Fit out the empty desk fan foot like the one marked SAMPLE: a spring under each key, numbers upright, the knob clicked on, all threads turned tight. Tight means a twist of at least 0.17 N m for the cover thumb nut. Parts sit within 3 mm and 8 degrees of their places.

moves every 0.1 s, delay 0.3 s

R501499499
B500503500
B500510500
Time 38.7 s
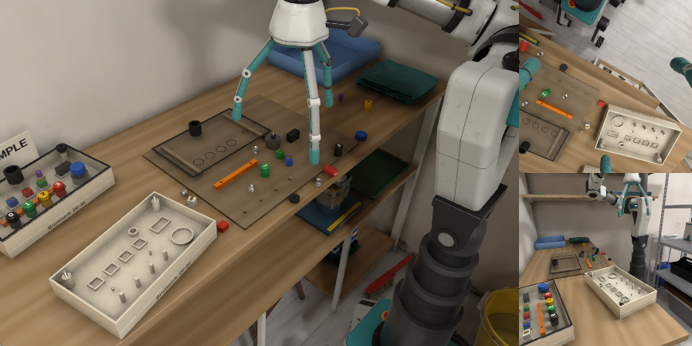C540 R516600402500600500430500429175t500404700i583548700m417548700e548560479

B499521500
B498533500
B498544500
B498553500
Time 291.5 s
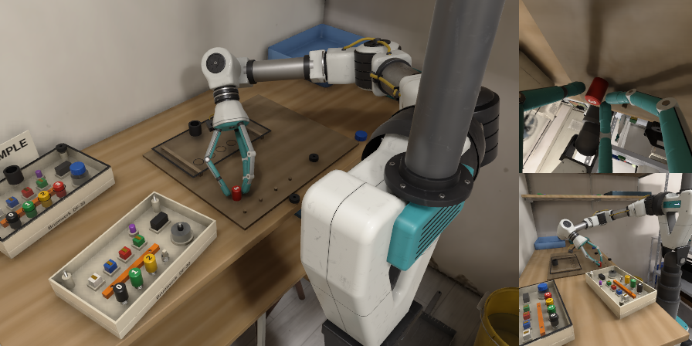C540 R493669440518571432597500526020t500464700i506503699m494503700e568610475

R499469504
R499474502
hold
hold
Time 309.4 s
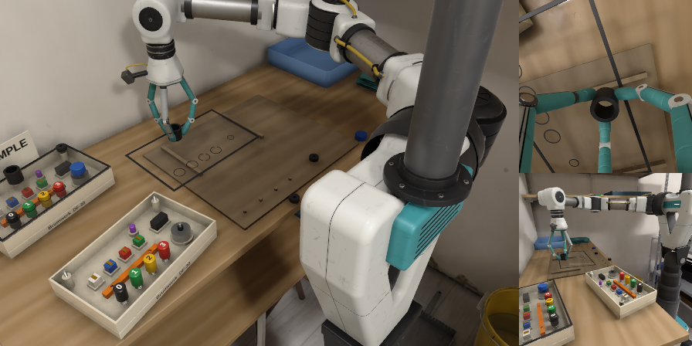C540 R449651465502600500500500600027t500480699i517509698m482510699e536584470

R482489430499496498500
R482490429499496499500
R482491429499496499500
R482493429499496499500
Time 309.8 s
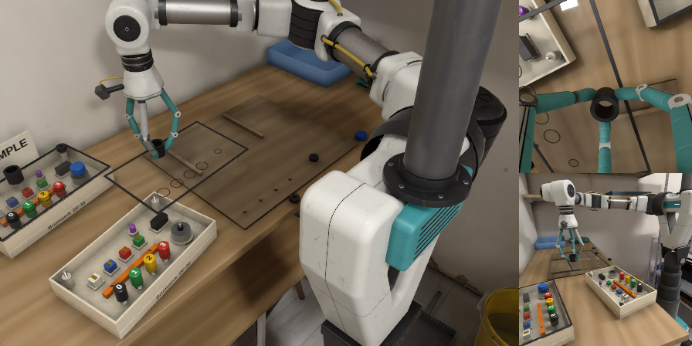C540 R443648444503600500496501600027t500481699i517510699m482510699e525581465

R482494430499496498500
R482497430499496498500
R483501434499496499500
R485506440499497499500
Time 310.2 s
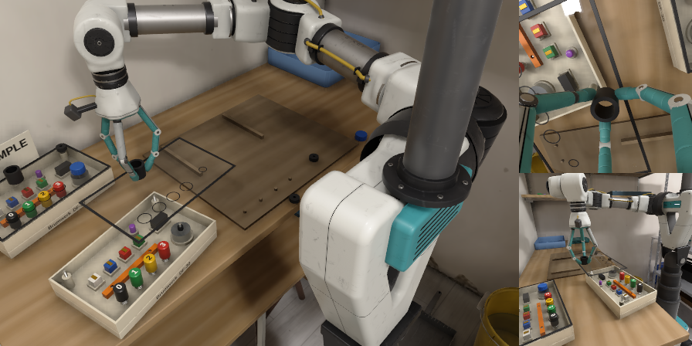C540 R437645422505600499491501600027t500481699i517510699m482510699e513580456

R489512452
R493518468500498500500
R496518482
R498512492500499500500
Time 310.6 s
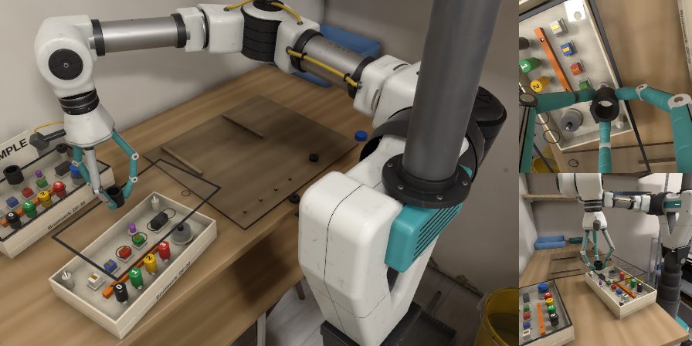C540 R431646401506600498487502599027t500481699i517510699m482510699e502581446

R500505496
hold
hold
hold
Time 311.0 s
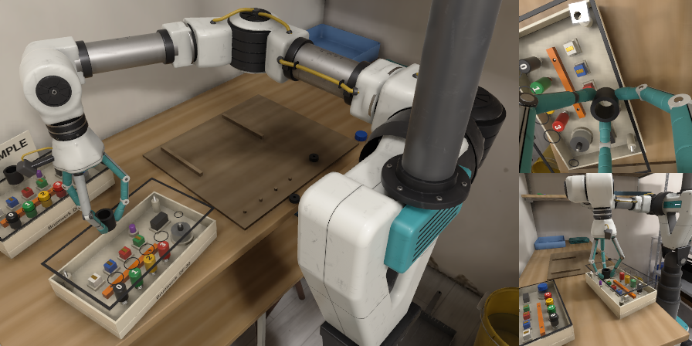C540 R429652395506600499486502599027t500481699i517510699m482510699e500583444

Ri483493495m522490492
hold
R500499499
R500499500
hold
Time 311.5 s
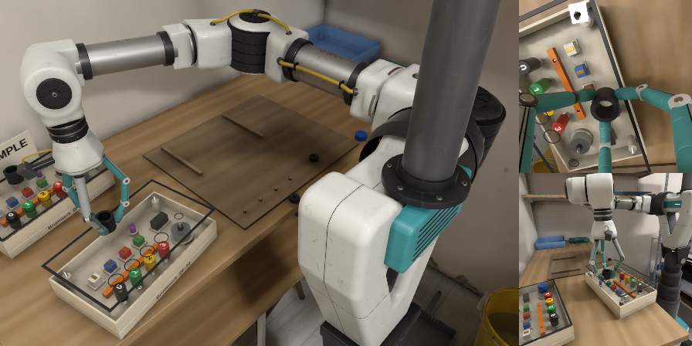C540 R430652395506600498486502599027t500481699i517510699m482510699e500583444

hold
hold
hold
R500500498501500499500
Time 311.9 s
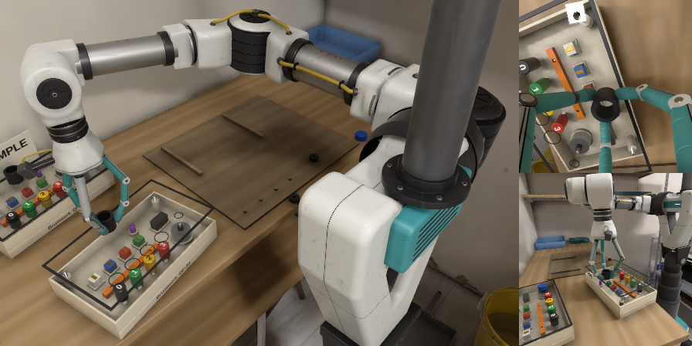C540 R430652396506600498486502599027t500481699i517510699m482510699e500584444

hold
R500501498
R500502498
R500505499
R500508498
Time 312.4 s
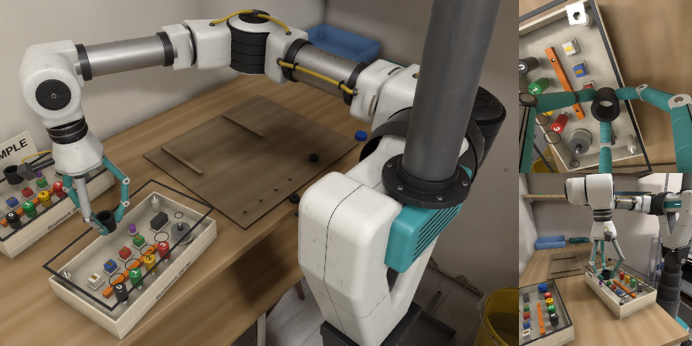C540 R429652395507600499486502599027t500481699i517510699m482510699e500584444

R500507498i482494494m522489491
R501505498
hold
hold
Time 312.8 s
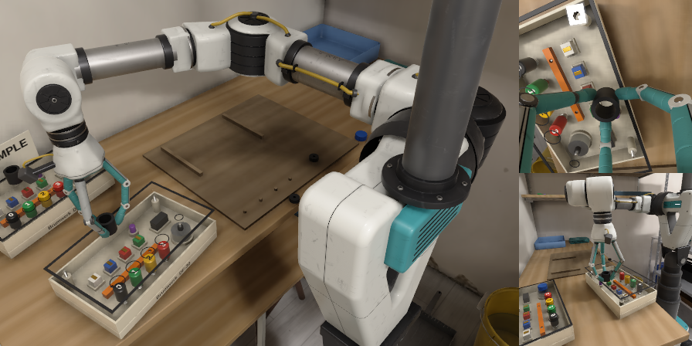C540 R429655395507600499486502599027t500481699i517510699m482510699e500585443

R500499499
hold
hold
R500499498
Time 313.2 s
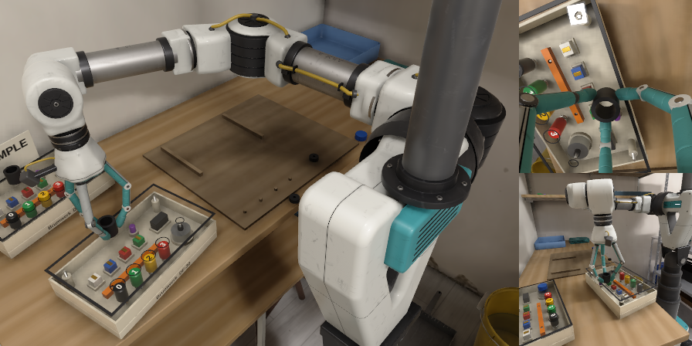C540 R430656396507600499486502599027t500481699i517511699m482510699e500585444

R500500498500499499500
R500501498
R500503498
R500505498
R500506498
R500507499
R500506499
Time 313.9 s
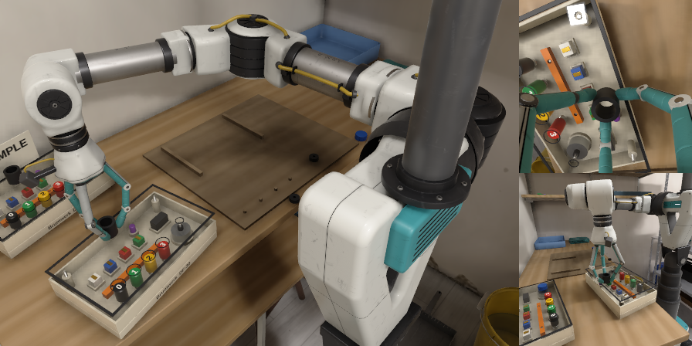C540 R429656395507600499485502599027t500481699i517511699m482510699e500586443

R501506499
R501505499
hold
R500501499
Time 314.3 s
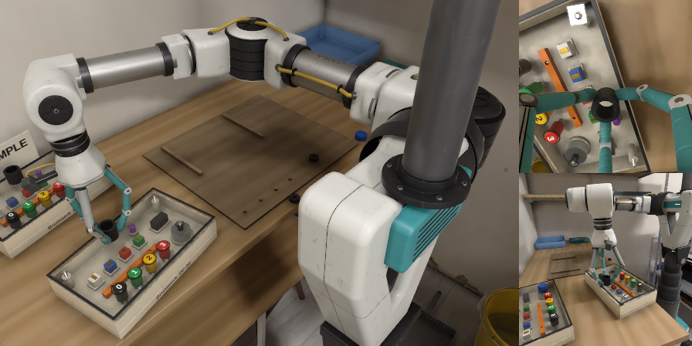C540 R429659395507600499485502599027t500481699i517511699m482510699e500587443

hold
Rt499512496i483493495
hold
hold
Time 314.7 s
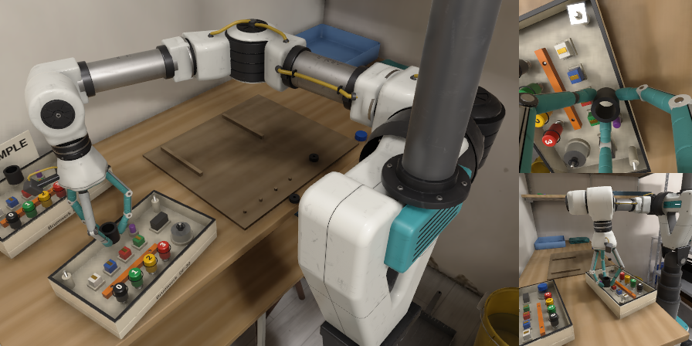C540 R429660395507600499485502599028t500481699i517511699m482511700e500588443

R500500498t500506498i491496498m511495496
Rt500500501i499500500m500500501
Rt500499500i501500500m499500500
Rt500498500i501501500m499501500
Rt500498499i502501500m499501499
Rt500497500i502502500m498501500
Rt500495500i505503500m497502499
Rt500496501i506503501m497502500
Rt500497501i507503501m498501500
R500499499i507503501
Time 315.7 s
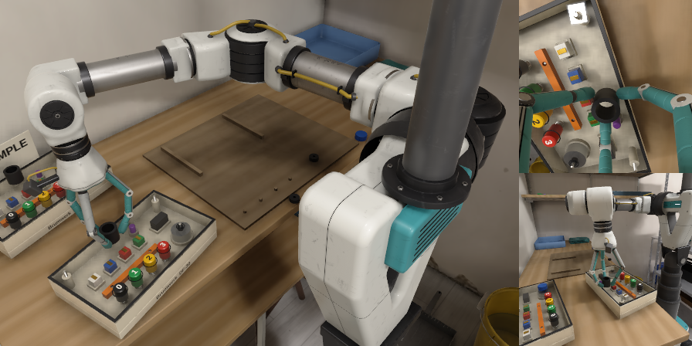C540 R429660395508600499485502599035t500476699i519512699m478513700e499588443

R500493499t500499500i508503501
R500483499i508503502
R505473503i503501501
R514466509i498499500
R528469519i496498500
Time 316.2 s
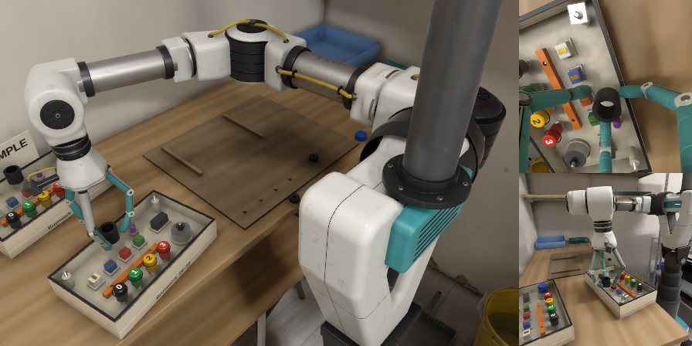C540 R430660395508600499485502599044t500473699i526515699m476514699e500587443

R541476531500500501500
R551485538i498499500
R556491542
R558495542500501500500
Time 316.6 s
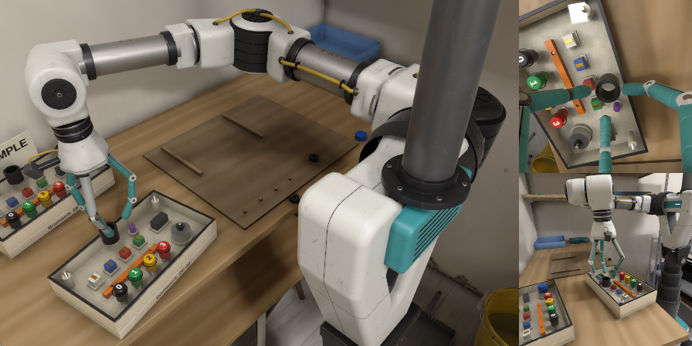C540 R434650399507600499485502599043t500473699i525514700m476514699e506582450

R558497542
R558499542e562500536
R558501542
R558501542500500500500
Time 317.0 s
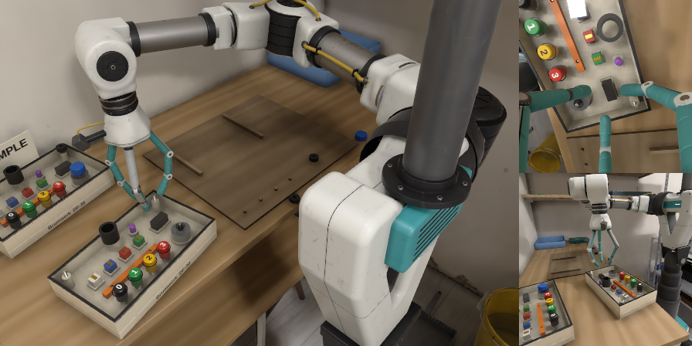C540 R452647412506600499485502599042t500473699i524514700m476514699e524582464

R558502542
R558502543
R558503542501501500500
R558503542
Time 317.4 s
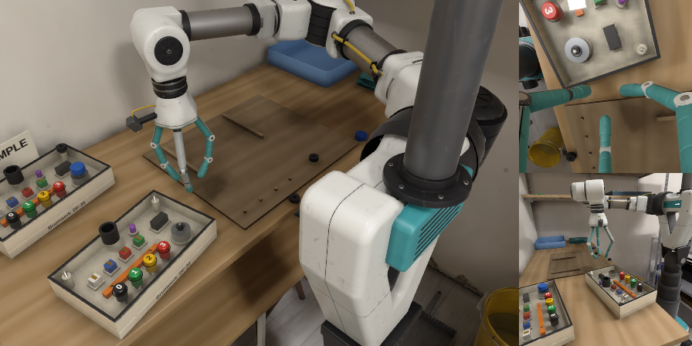C540 R471648426505600499486502599042t500473699i524514700m476514699e546583473

R558503542501501500500
R557504542e580504503
R557504543500500501500e581504497
R557504542e580505492
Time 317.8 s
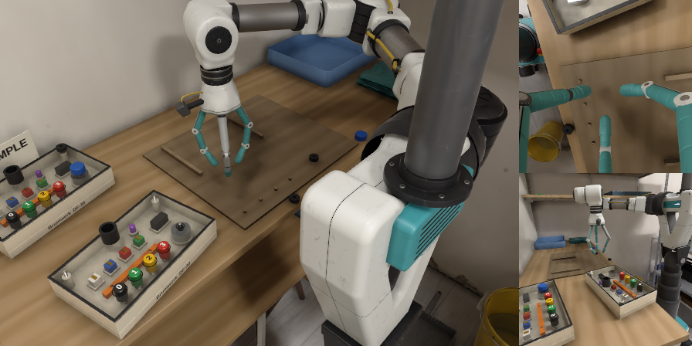C540 R490649440504600500487501599042t500473699i524514700m476514699e570585477

R558505542e577504487
R557505542500501500500
R557506542
R557506542501501501500
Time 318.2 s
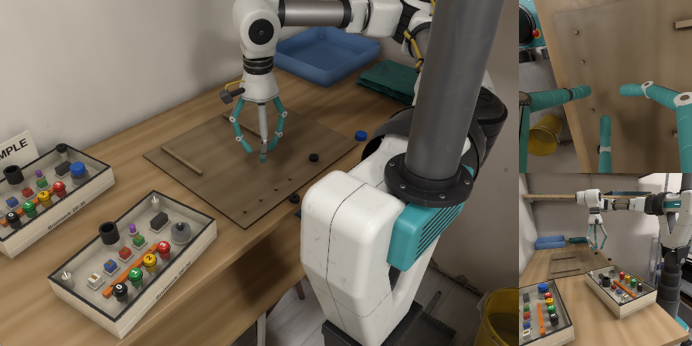C540 R508651453503600499487501599042t500473699i524514700m476514699e595586475

R557506542
R558507542
R558507543
R557507543500501500500
